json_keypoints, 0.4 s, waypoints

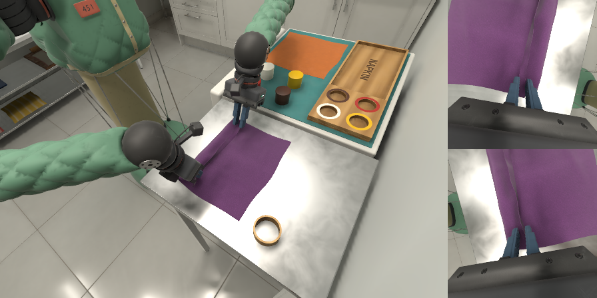R 753 -189 29, -3 34 -94, 100 9 0, 14. L 734 21 29, 3 -34 -94, -100 -8 0, 13. Camera 1054 -334 532, -46 39 -80, 74 66 -10
{"right": {"points": [756.1, -229.5, 141.7, 735.8, -190.3, 28.9, 769.2, -187.4, 28.9]}, "left": {"points": [730.5, 61.8, 141.7, 717.3, 19.5, 29.0, 750.6, 22.2, 29.0]}}

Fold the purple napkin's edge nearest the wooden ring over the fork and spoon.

{"right": {"points": [781.9, -228.2, 165.4, 757.6, -189.3, 52.6, 799.0, -185.6, 52.6]}, "left": {"points": [756.3, 63.4, 164.4, 738.6, 20.7, 51.7, 781.0, 24.1, 51.7]}}
